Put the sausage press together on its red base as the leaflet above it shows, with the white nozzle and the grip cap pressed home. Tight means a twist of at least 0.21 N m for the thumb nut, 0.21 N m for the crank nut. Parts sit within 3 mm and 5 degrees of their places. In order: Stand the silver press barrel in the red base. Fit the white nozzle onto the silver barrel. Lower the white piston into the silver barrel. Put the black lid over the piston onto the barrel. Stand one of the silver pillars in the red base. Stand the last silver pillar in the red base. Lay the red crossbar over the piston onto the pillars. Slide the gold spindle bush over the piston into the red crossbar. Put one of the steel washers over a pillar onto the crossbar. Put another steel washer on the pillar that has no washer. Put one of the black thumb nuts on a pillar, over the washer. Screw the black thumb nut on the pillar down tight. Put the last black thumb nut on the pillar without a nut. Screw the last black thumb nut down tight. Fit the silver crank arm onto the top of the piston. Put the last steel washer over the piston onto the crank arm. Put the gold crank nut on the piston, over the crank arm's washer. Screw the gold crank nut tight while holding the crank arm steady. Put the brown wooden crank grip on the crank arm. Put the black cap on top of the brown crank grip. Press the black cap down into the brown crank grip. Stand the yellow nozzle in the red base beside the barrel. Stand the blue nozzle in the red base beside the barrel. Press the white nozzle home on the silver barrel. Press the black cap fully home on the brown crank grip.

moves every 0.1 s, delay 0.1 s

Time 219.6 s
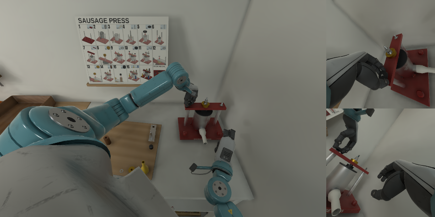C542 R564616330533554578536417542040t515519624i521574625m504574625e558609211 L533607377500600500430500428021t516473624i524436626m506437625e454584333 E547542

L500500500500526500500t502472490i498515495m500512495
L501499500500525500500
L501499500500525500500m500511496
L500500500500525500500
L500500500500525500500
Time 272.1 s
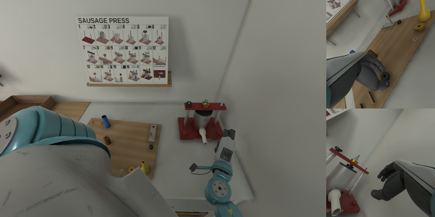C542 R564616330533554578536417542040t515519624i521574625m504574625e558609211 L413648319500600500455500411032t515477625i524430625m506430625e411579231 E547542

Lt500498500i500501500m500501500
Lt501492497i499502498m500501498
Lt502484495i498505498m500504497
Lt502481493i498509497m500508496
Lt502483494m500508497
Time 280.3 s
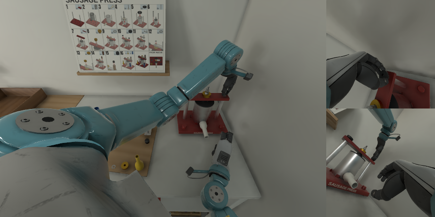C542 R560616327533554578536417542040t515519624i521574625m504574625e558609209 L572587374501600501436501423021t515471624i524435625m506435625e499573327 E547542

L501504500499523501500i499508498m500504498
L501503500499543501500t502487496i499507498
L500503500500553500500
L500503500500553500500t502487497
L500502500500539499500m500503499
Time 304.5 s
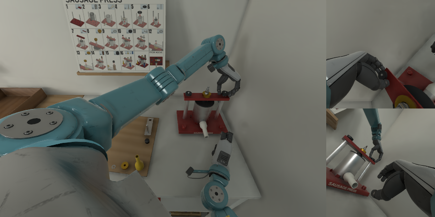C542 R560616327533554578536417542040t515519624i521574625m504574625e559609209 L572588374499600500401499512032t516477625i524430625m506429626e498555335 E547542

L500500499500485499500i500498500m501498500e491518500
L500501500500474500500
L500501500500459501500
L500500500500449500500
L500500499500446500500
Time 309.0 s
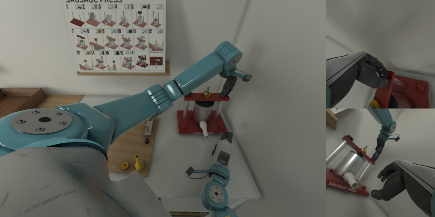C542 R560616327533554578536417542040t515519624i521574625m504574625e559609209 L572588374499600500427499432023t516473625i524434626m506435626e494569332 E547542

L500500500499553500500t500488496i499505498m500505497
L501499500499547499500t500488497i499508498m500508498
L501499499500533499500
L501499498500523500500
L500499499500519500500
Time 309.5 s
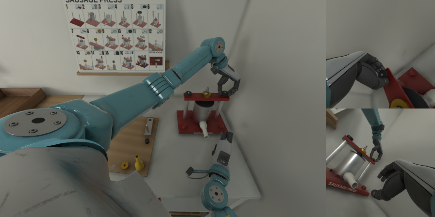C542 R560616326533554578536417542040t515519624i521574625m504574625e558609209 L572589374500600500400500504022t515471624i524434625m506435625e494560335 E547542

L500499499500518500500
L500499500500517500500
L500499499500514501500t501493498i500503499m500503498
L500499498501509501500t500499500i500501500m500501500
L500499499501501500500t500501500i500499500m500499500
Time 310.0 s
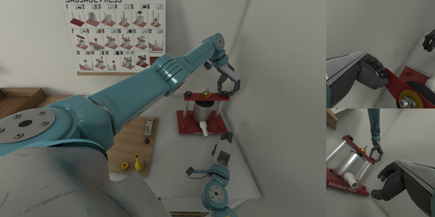C542 R560616327533554578536417542040t515519624i521574625m504574625e558609209 L572589374500600500405500532022t515472624i524434625m506435625e504545333 E547542

L500500500500492500500t500501500i500498500m500498500
L499500500500487501500t500501500i500497500m500497500
L499500500500486501500t500502500i500497500m500497500
L500500499500486500500t501506500i500494500m500494500
L500501500500485499500
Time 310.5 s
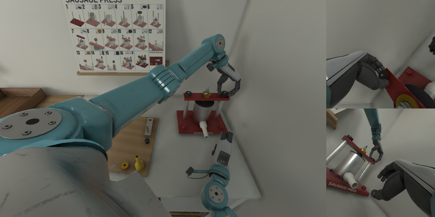C542 R560616327533554578536417542040t515519624i521574625m504574625e558609209 L572588374499600500401499516029t514475625i524431625m506431626e499554335 E547542

L500501500500485499500
L500500500500482500500
L500500500500469501500
L500500500500455501500
L500501500500448500500e494515497
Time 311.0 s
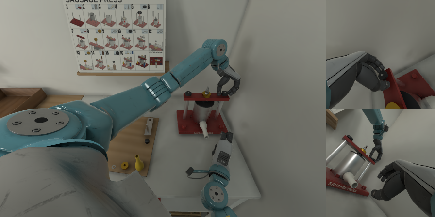C542 R560616327533554578536417542040t515519624i521574625m504574625e559609209 L572589374499600500404499473038t515480625i524426625m506427626e492564335 E547542

L500500500501446499500
L500500500501446499500
L501499500500452499500
L501499500500471500500
L500500500500489501500
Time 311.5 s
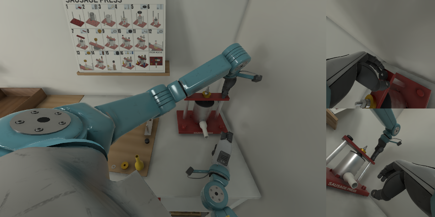C542 R560616327533554578536417542040t515519624i521574625m504574625e558609209 L572588374500600500462500408038t515480625i524426625m506427626e497568331 E547542

hold
hold
L501500499500500500500t500494500i500502501m500504500
L501500499500503500500t500489500i500508501m500509500
L500500500500521500500t500486500i500512500m500513500
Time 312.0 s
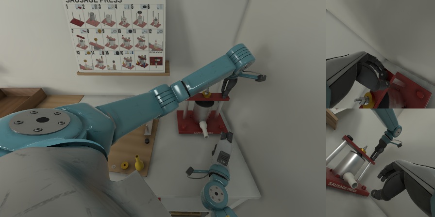C542 R560616327533554578536417542040t515519624i521574625m504574625e558609209 L572588374499600500466500406035t515477625i524427626m506429626e499567330 E547542

L499500501499541500500t500492500i500513500m500511500
L499501500499551500500t500497499i500501499m500501499
L499501500499553500500t500491497i499502498m500502497
L499501499499553500500t500486495i498504497m500504496
L500500500499551499500t500488496
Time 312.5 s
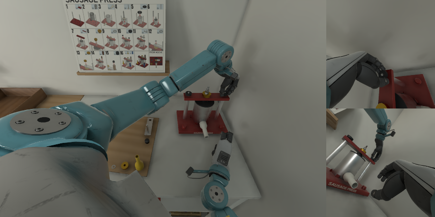C542 R560616327533554578536417542040t515519624i521574625m504574625e559609209 L572589374498600500409498458023t516471625i524433626m506433625e491567335 E547542

L501499500500540499500t500487496i499508498m500508497
L501499499500527499500
L500499499500521500500m500507498
L500499500500520500500t500488497i499506499
L501499500500520500500t500490498m500506499
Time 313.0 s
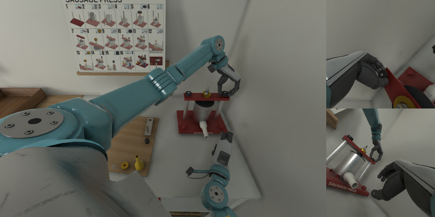C542 R560616326533554578536417542040t515519624i521574625m504574625e558609209 L572589374499600500401499512022t516470624i524434625m507434625e497556335 E547542

L500499499500515500500t500495499i500503499m500503499
L500499499501507500500t500499500i500500499m500499500
L500500500501498500500t500500499i500498500
L500500500500490500500t500500499i500497500m500498499
L499501500500485501500t500501499i500497500m500497499
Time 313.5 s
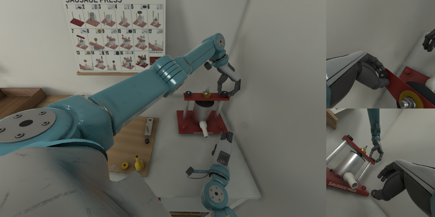C542 R560616327533554578536417542040t515519624i521574625m504574625e559609209 L572588374500600500404500529025t515473625i524433625m506433625e503546333 E547542

L499500500500483500500t501502500i500496500m500496500
L500500500500483500500t501507500i500495500m500495500
L500500500500483500500i500497500
L500501500500478500500t500504500i500498500m500497500
L499501500500464500500t499501500
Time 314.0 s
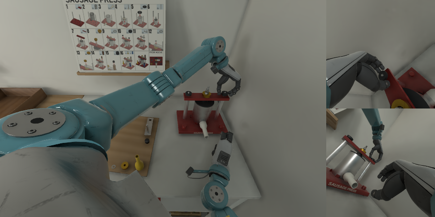C542 R560616327533554578536417542040t515519624i521574625m504574625e558609209 L572588374499600500400499498037t516479624i524427625m507428625e495559336 E547542

L499501500500453500500
L500500499500448500500
L501500499500447500500e509505493
L501500500500447500500
L501499501501455499500t500496500i500503500m500503500
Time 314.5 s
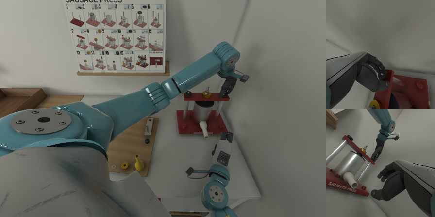C542 R560616327533554578536417542040t515519624i521574625m504574625e559609209 L572589374499600499437499422038t515480624i524427625m507427625e492568334 E547542

L501500500501474500500t500490500i500509500m500509500
L500500500500499500500t500488500i500511500m500511500
L499500500500526500500t500489500i500511500m500511500
L499501500499545500500t500500499i499499500m500499500
L499501500499553501500t500495498i499500499m500500499
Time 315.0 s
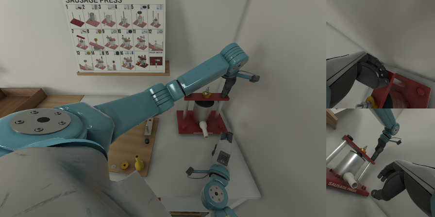C542 R560616327533554578536417542040t515519624i521574625m504574625e558609209 L572589374500600500443500418023t516472625i525435626m507434626e495567332 E547542

L499501499500554500500t500490496i498503498m500503497
L500500500499554499500i499505498
L500499500499548499500t499490497i499507498m500507497
L501499500500535499500m500507498
L501498500500523499500
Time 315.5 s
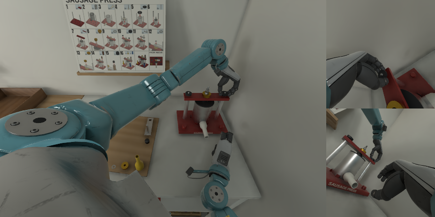C542 R560616327533554578536417542040t515519624i521574625m504574625e558609209 L572589374499600500400499495022t516470623i524434625m507433625e492562336 E547542

L500498500500518500500t499491498i499505499m499505499
L500499500500518500500t499493499i500503500m499504499
L501499500500518500500
L500499500500515500500t499496499i500502499m500502499
L500499499500509500500t500499500i500500499m501500500
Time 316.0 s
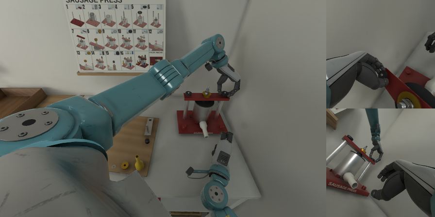C542 R560616327533554578536417542040t515519624i521574625m504574625e559609209 L572589374499600500404500529022t516471624i524435625m506434625e501550334 E547542

L500499500500501500500t500500499i500499500m501499500
L500500501501492500500t500501499i500498500m500498500
L500501501501487500500t500501499i500497500m500497500
L499501500500485500500t500502500i500496500m500496500
L500500499500485500500t500505500i500495500m500495500
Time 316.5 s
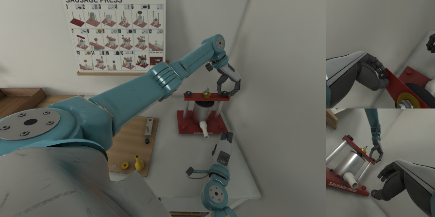C542 R560616327533554578536417542040t515519624i521574625m504574625e559609209 L572589374500600501402499521027t516474624i524432625m506431625e500551334 E547542

L500500499500485500500i500495500
L500501500500486500500t500504500
L499501501500481500500e491518499
L499501500500467500500t500502501i500500501
L500500499500454500500i500500501
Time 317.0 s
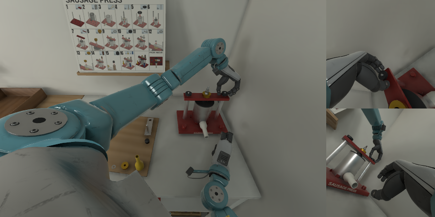C542 R560616327533554578536417542040t515519624i521574625m504574625e559609209 L572589374499600500401499488037t516479624i524427625m506427625e493561336 E547542

L500500499500448500500
L501500500500447500500
L501500500500447499500
L501499500500453499500
L500499500501472500500
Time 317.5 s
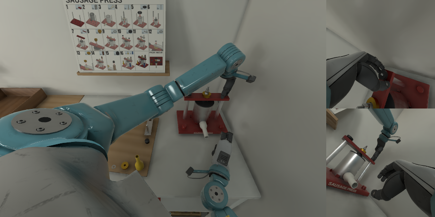C542 R560616327533554578536417542040t515519624i521574625m504574625e558609209 L572589374500600500450500413038t515480625i524427626m506427625e495569332 E547542

hold
hold
L500501500499500500500t500498500i500502500m500501500
L501501500499503500500t500493500i500508500m500506500
L501500500500521500500t500487500i500513500m500511500
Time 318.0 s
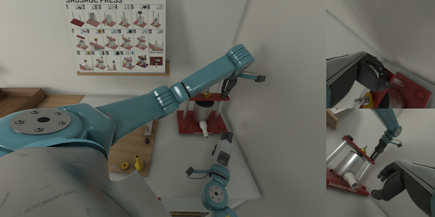C542 R560616327533554578536417542040t515519624i521574625m504574625e559609209 L572589374499600500465500406037t516479625i524428626m506427625e499568330 E547542

L500500500500540500500t500488500i500513500m500512500
L499500501500550500500t500493500i500507500m500507500
L499501500499553500500t500496498i499504498m500500499
L499501500499553500500t500491497i498505498m500502498
L499500500499551500500t500486495i498508497m500505497
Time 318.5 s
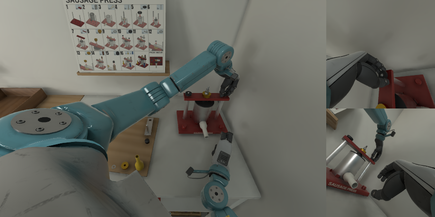C542 R560616327533554578536417542040t515519624i521574625m504574625e558609209 L572589374499600500410499457023t516473625i525435626m506434626e491567334 E547542

L499500500500540499500
L500500500500528499500
L500499500500522500500
L500499500500521500500
L500499500500520500500t500490497i499507498m500504498
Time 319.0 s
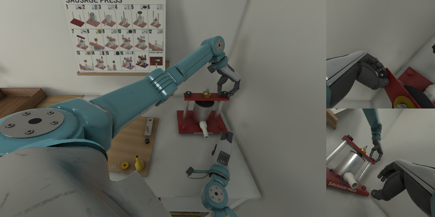C542 R560616327533554578536417542040t515519624i521574625m504574625e559609209 L572589374499600500401500517022t516472624i524436626m507434625e497557335 E547542

L500499500500513500500t500496499i500503499m500502499
Lt500501500i500499500m500499500
L500499500500495501500i500498500m500498500
L500499500500487501500t500501500i500498500m500498500
L499501500500483500500t500501500i500497500m500497500
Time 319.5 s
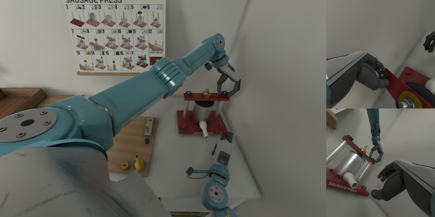C542 R560616327533554578536417542040t515519624i521574625m504574625e558609209 L572589374499600500404499526026t516474624i524434626m507433625e503548333 E547542

L500501500500482500500t500505500i500494500m500495500
L500501500500482500500t500506500i499492500m500495500
L500500500500478500500i499495499
L499501500501465500500t500502500
L499501500501454500500
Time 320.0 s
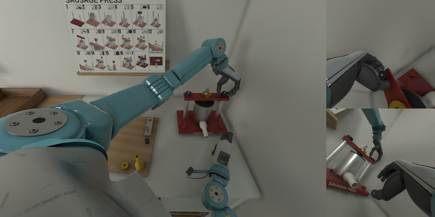C542 R560616327533554578536417542040t515519624i521574625m504574625e558609209 L572589374499600500401499488038t516480624i524427626m507427625e494561335 E547542

L500500499500449499500
L501499499500448499500
L502499500500447500500
L501500500500454500500t500495500i500503500m500504500
L500500500500472500500t500490500i500509500m500509500
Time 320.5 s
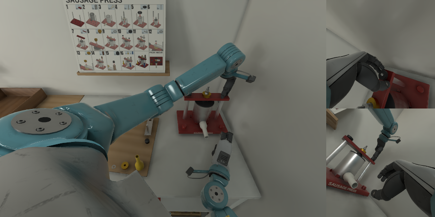C542 R560616327533554578536417542040t515519624i521574625m504574625e559609209 L572589374499600500450499413038t515480624i524427625m507427625e495568332 E547542

L500500500500496500500t500488500i500511500m500512500e501497501
L500500500500524500500t500489500i500511500m500511500e485501510
L500501500500544500500t500499499i500498500m500499499
L500501499499552500500t500494498i499499499m499500498
L499501499499553500500t500490496i499502498m499502497
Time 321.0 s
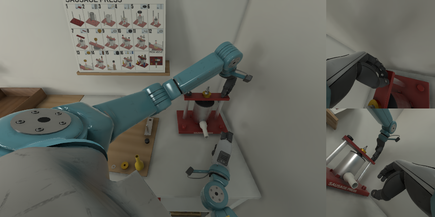C542 R560616326533554578536417542040t515519624i521574625m504574625e559609209 L572589374499600500428499430024t516473625i524433626m507434626e493568333 E547542

L500500500500552500500t500489496i499505498m500505498
L501499500500548499500t500489497i499508498m500507498
L501499499500536499500
L501499499500524499500
L500499499500519500500i500506499m500505499
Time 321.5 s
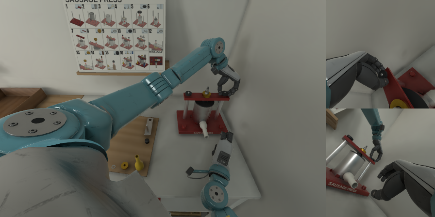C542 R560616326533554578536417542040t515519624i521574625m504574625e558609209 L572589374500600500400500499022t516471624i523434625m506435624e493560336 E547542

L500499499500518501500i500505499
L500499500500518501500
L500499499500515500500t500493498i499503499m500503499
L500499498500509500500t500499500i500501500m500501500
L500499499500502500500t500501500i500499500m500499500
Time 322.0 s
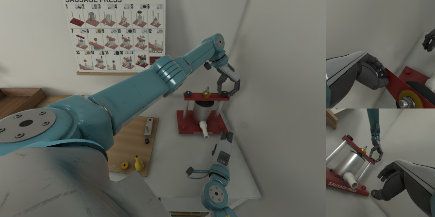C542 R560616326533554578536417542040t515519624i521574625m504574625e558609209 L572589374500600500405500532022t515472624i523434625m506435625e503546333 E547542

L500499500501493501500t500501500i500498500m500498500
L499500500501487501500t501501500i500497500m500497500
L499501500500486500500t501501500i500496500m500497500
L500501500500486500500t501506500i500495500m500494500
L500500500500485500500
